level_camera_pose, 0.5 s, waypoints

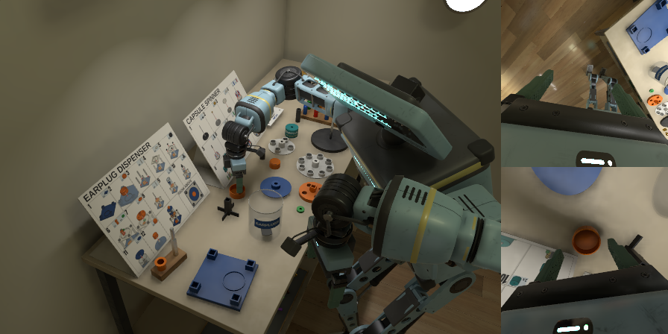R -42 988 1134, 1 100 0, 21 0 -98, 83. L 148 692 508, 0 100 1, -22 -1 98, 110. Base. Camera 1048, 0 63 78, 100 -1 0
R489747534501600500521500402083 L537673377500600501478499598110 B500500500

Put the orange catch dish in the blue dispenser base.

R489756533
